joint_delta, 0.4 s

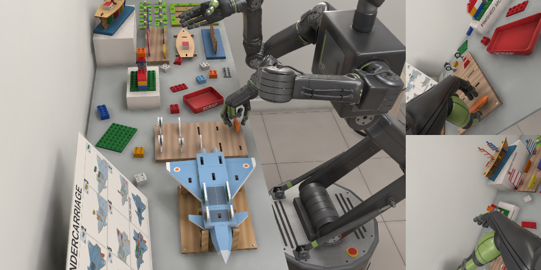R joints 38 26 5 135 31 -91 124, 507 -233 344, 73 68 2, 63 -66 -40, 96, tips 15 -12 123, 21 106 124, 4 106 125, -13 107 122, -28 104 102. L joints 101 3 -112 115 -121 91 -74, 394 -14 48, 3 26 -96, -100 8 -1, 32, tips 15 -24 125, 24 -70 125, 7 -70 126, -10 -41 66, -21 -39 60. Torso joints 327. Base. Camera 743 1230 1081, -14 -75 -65, -99 17 2

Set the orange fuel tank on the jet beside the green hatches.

L497497498503498502506485t500492500i500507500m500509500r500500500l499500499 B500500500
